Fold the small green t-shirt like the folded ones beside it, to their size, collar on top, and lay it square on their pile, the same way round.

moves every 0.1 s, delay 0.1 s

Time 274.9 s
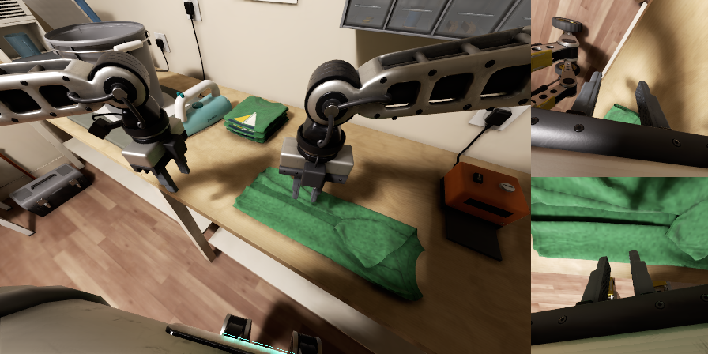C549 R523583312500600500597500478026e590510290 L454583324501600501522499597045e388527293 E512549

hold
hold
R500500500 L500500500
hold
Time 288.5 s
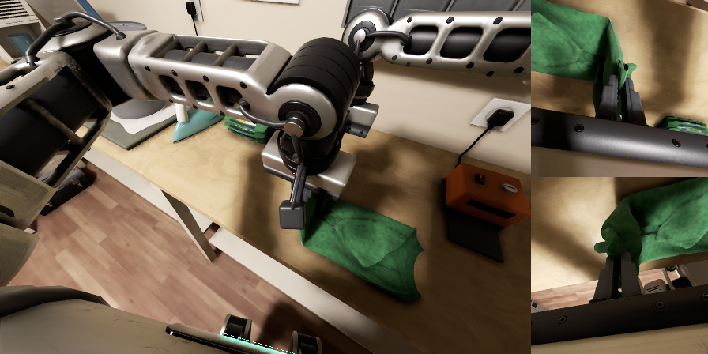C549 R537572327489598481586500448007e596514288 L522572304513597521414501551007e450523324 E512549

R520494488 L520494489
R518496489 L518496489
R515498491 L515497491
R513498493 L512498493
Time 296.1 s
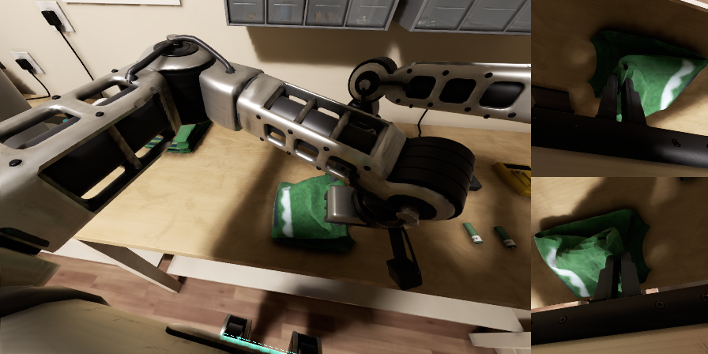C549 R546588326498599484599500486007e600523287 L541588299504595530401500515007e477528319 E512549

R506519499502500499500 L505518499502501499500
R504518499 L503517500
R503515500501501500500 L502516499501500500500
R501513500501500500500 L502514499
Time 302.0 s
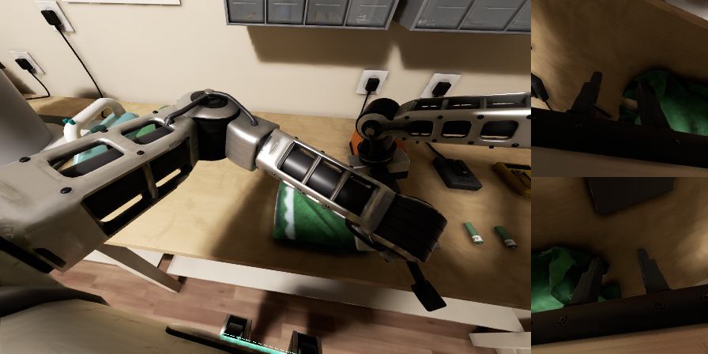C549 R572600322531594483593466486046e603522284 L568598295544585528410542513045e482542316 E512549

R500484500500500501500 L501485499500500502500
R495481500500500504500 L495481501501500505500
R489478501501500507500 L489479502501500508500e502480501
R482478503501500509500 L483478502501500511500
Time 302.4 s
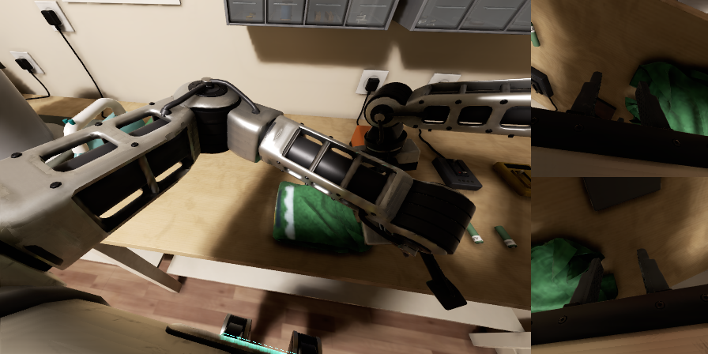C549 R571593322528595484594470486046e605520283 L567592295540587529408537514045e483538316 E512549

R477480504501500510500 L478480503502500513500
R473485504502500511500 L473485504502500514500
R470489504502500511500 L470489505502500514500
R469493504501500510500 L469493505502500513500
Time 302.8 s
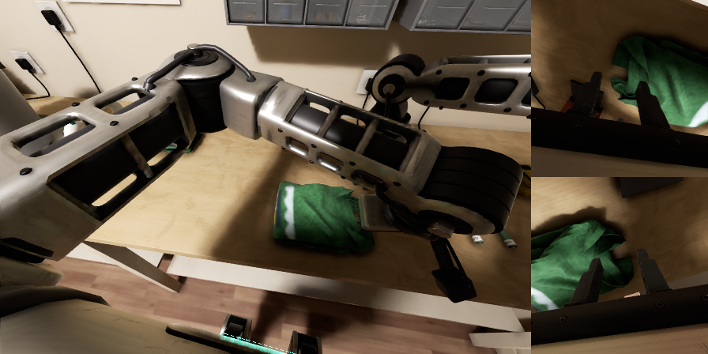C549 R561585324513598486598485485046e605518282 L556584297522592531403518515045e483529316 E512549

R470495504501500509500 L471496504501500511500
R474497504501500508500 L475498504501500509500
R480499503501500506500 L480499503501500507500
R489500501 L489500501501500505500
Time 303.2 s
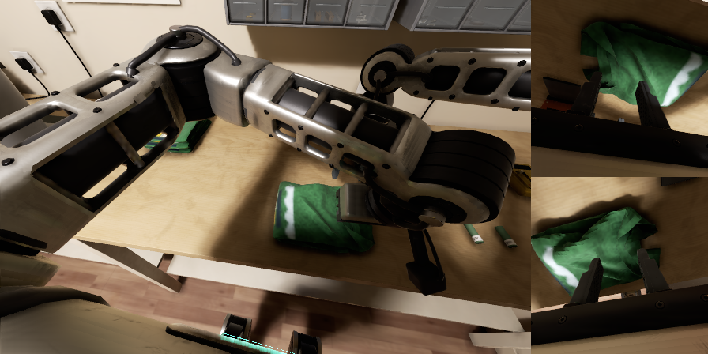C549 R549583326500599488599498485046e602519284 L544582298508594534401503515045e479525318 E512549

R497500500500500501500
hold
hold
R496500501500500500496 L496500501500500500496
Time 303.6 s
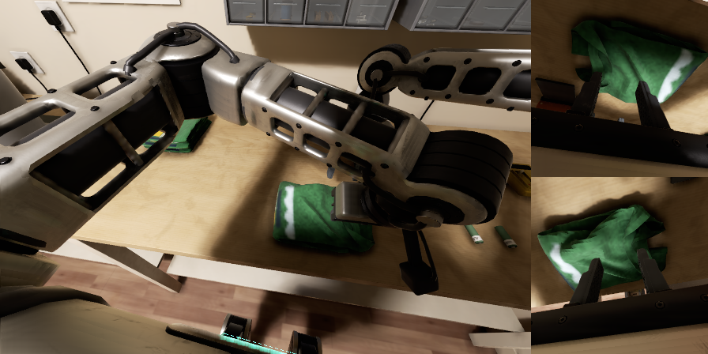C549 R547583326498599488599500485046e602519285 L543582299505594534401500515045e479525318 E512549

R492501502500500500492 L492501501500500500492
R488501503 L488502502
R485502503500500500497 L485502502499500500497
R480503503 L481503502
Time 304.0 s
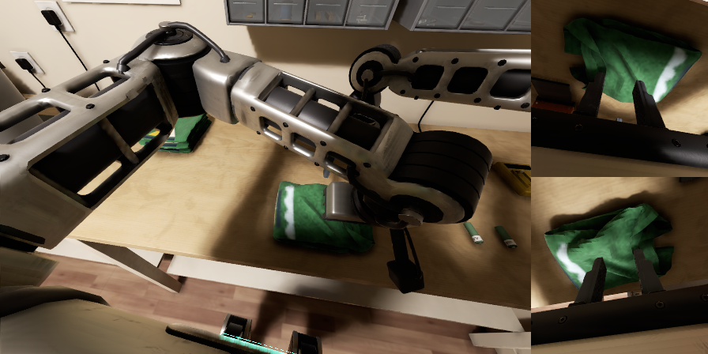C549 R542583327498599488599500485035e598519288 L538583299505594534401500515034e474525320 E512549

R477504504 L478505502
R477505505 L477506503
R478506505 L478506503
R479507504 L480507503
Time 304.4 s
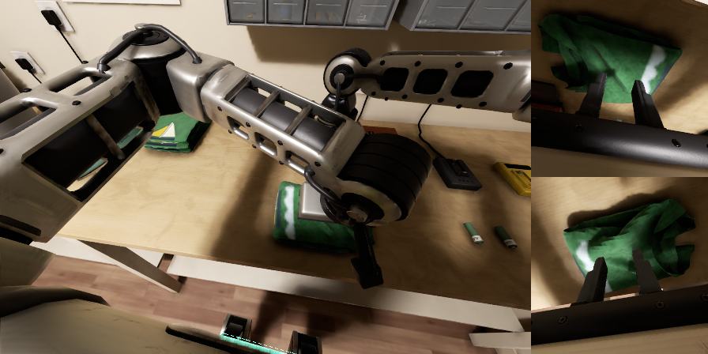C549 R532585329498599488599500485035e590521292 L528585301505594534401500515034e466526323 E512549

R480507504 L480507503500499500500
R482508504 L481508502
R483509503 L483508502
R484509503 L484509502
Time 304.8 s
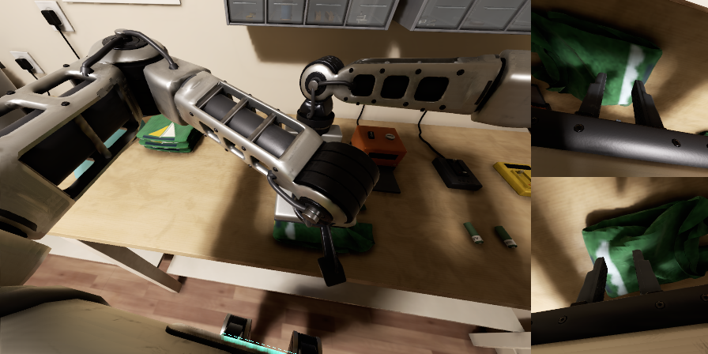C549 R524589330498599488599500485035e583523296 L520588302505594534401500514034e458528324 E512549

R485509503 L485509502
R487509503 L487509502
R489509502 L489510501
R491508501 L492509501
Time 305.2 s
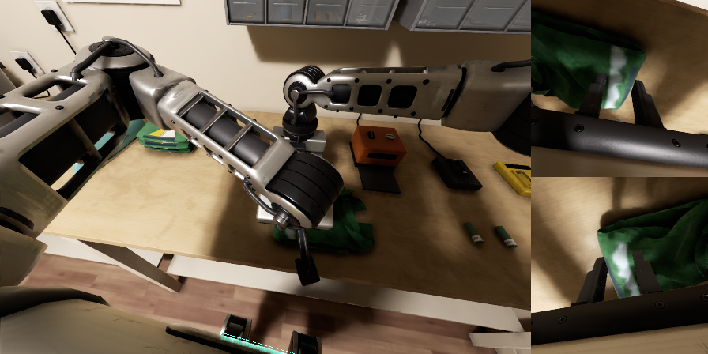C549 R519592332498599488599500485035e579525298 L515592303505594534401500514034e453529325 E512549

R494507501e493500502 L495507501
R497506501 L496506501
R499504501 L498504500
hold
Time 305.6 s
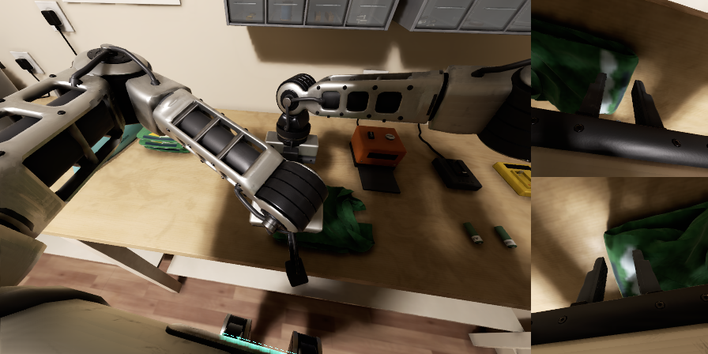C549 R516595332498599488599500485035e575526298 L512595303505594534401500514034e451531325 E512549

hold
R500500500500501500500 L500500500
hold
hold
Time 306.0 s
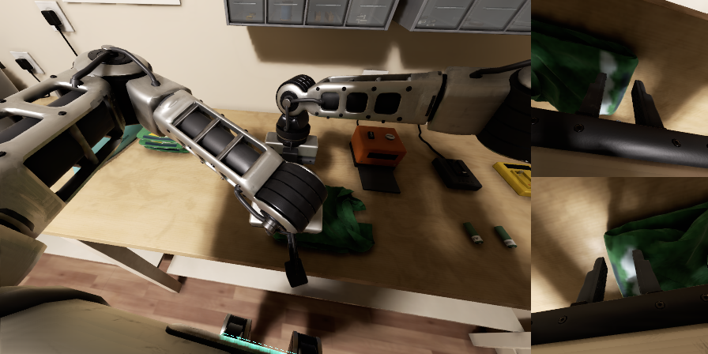C549 R516596332498599488599500485035e575526298 L512595303505594534401500514034e451531325 E512549

hold
R500501500 L501501500
R501502500 L501502500
R501504500 L501504500
R501505500 L501505500
R501506500 L501506500e502501500
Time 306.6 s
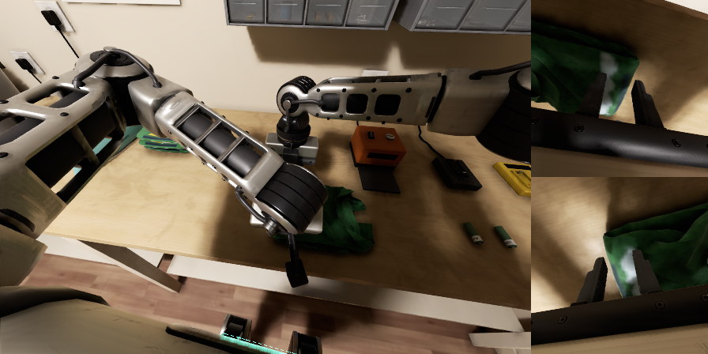C549 R517597332498599488599500485035e575527298 L513596303505594534401500514034e451532325 E512549

R501507500 L501507501e502499500
R501508500 L502507501e502502500
R501509500500499500500 L501508500
R501509499 L501510499500501500500
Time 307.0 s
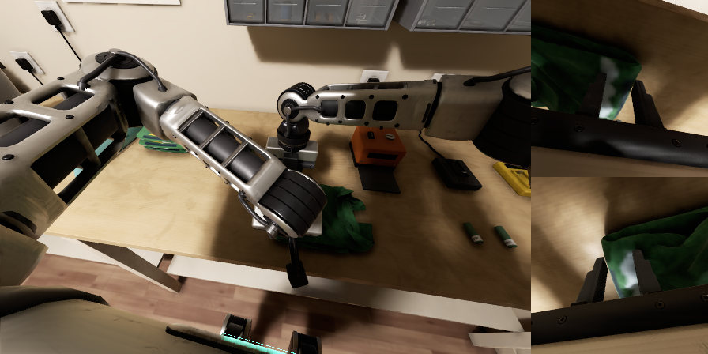C549 R517600332498599488599500485035e576528299 L513599303505594534401500514034e452533325 E512549

R500509499 L501510500
R500509500 L501509500
R500508501 L500507500
R500505500 L500505500
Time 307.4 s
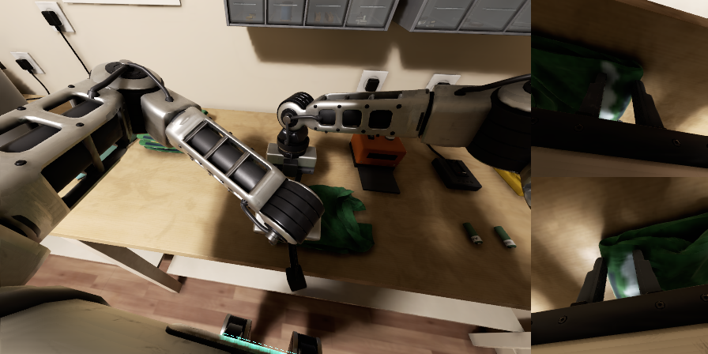C549 R517604332498599488599500485035e575531299 L514604303505594534401500515034e453536324 E512549

hold
hold
R500501500
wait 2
R500501500
R500502500 L500502500
hold
